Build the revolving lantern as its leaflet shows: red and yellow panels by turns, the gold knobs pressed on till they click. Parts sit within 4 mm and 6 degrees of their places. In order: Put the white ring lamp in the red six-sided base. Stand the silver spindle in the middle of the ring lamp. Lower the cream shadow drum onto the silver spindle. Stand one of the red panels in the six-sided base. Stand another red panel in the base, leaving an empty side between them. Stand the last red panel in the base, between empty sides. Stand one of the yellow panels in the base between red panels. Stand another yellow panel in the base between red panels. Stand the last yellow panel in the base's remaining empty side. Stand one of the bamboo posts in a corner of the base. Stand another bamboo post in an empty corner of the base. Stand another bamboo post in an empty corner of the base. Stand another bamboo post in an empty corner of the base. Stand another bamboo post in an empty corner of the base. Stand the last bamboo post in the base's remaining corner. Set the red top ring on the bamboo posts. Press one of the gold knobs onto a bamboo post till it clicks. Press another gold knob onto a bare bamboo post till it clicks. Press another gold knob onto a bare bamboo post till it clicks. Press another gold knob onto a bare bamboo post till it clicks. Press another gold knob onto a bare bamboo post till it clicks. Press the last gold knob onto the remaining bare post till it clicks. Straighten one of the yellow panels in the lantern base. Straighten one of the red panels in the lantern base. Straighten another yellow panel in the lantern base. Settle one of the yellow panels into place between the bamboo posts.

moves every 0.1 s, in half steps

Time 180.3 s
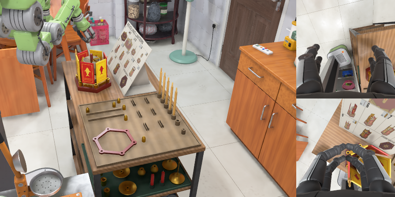C534 R425695694526591533578500437000t518494646i518507646m482506646r482493646e398647597 L358711726500600499599500512126t518574647i518426647m482426647r482574647e341669653

R500498496
hold
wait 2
R510496482500506500500t500501499i500498499m500498499r500502499
R521492466498512501500t500494500i500504500m500504500r500496500
R538492443497516502500t500488501i500511501m500511501r500490501
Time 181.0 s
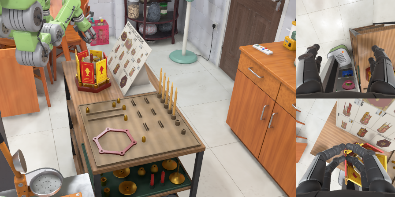C534 R427695691527591531575500434000t518493646i518508646m482507646r482492646e398648595 L358711726500600499599500512126t518574647i518426647m482426647r482574647e341669653

R555494426497520502500t500487501i500512501m500513501r500488501
R562498414496524505500
R567498411496526505500m500505500
R570500412495526503500e517512463
R572500415495526503500e518514468
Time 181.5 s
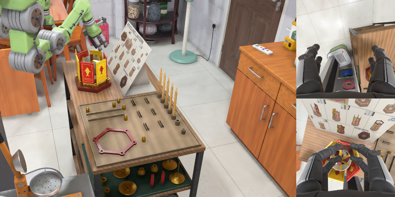C534 R446694667530593522557501418024t518480647i518520647m482519647r482481647e402651583 L358711725500600500599500512126t518574647i518426647m482426647r482574647e341669653

R576502417494528506500t500501500i500499500
R580502420496528505500
R584502424496528505500
R587504427496528505500
R590504432496528505500
